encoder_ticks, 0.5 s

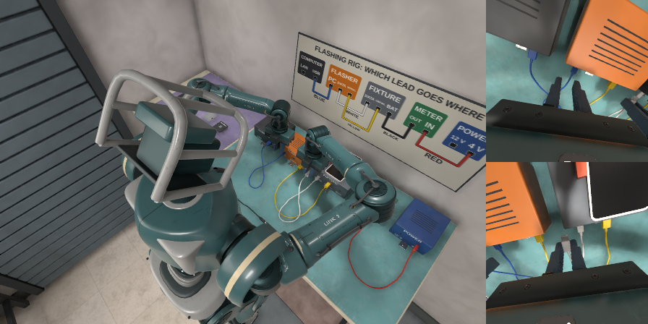R joints 96 19 -108 85 -81 75 -116, 490 -57 62, -1 1 -100, -1 -100 -1, 15. L joints 92 28 -99 89 -87 81 -110, 493 102 73, 0 -2 -100, 15 -99 2, 22. Torso joints 383. Base. Camera -64 -340 904, 39 48 -79, 72 -69 -6
3145,2263,825,3015,1121,2904,734,15,3096,2364,921,3065,1053,2972,792,22,383,0,0,2048

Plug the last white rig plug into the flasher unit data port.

3131,2164,843,2940,1127,2913,761,0,3102,2543,919,3139,1046,2981,741,22,383,0,0,2048
